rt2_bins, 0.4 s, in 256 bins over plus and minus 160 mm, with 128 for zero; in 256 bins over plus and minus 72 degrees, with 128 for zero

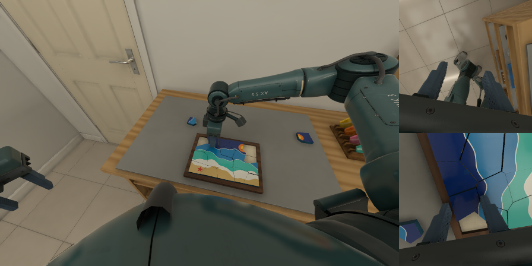R 445 -156 48, 0 0 -100, -90 43 0, 46. L 304 347 148, 0 0 -100, 53 -85 0, 56. Base. Head -13 48. Camera 106 -18 485, 65 -15 -74, -22 -97 0

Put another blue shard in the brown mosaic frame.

0 144 134 140 128 128 125 127 128 128 128 128 128 128 126 128 128 128 128 128
